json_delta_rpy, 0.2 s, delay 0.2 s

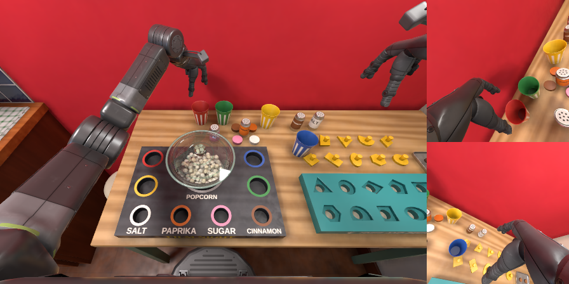R 452 -404 1206, -1 0 -100, 98 -18 -1, 96, tips 15 -12 123, 24 104 125, 6 106 125, -10 40 66, -21 39 60. L 651 57 1069, 0 0 -100, -87 50 0, 79, tips 15 -1 126, 23 -92 128, 6 -97 126, -10 -40 65, -21 -39 59. Base. Head 0 52. Camera 68 -2 1472, 62 0 -79, 0 -100 0

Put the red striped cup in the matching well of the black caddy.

{"left": {"position": {"x": 1.5, "y": -0.1, "z": -20.8}, "grip": 0.95}}
